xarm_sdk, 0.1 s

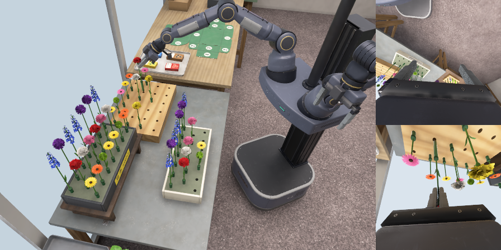R 763 -443 995, 70 -12 -71, 18 98 0, 4. L 300 370 1235, 19 0 -98, 0 100 0, 110. Base. Camera 988 795 1914, -25 -61 -75, -93 37 1
right.set_servo_cartesian([762.8, -442.7, 994.7, 179.9, 45.0, 169.7])
right.set_gripper_position(34)
left.set_servo_cartesian([300.0, 369.6, 1234.6, 180.0, 10.8, -180.0])
left.set_gripper_position(850)
base.move(0.0, 0.0, 0.0)

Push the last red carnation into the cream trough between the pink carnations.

right.set_servo_cartesian([746.0, -426.9, 1046.1, 179.9, 44.8, 171.7])
right.set_gripper_position(50)
left.set_servo_cartesian([300.0, 369.8, 1234.6, 180.0, 10.7, -180.0])
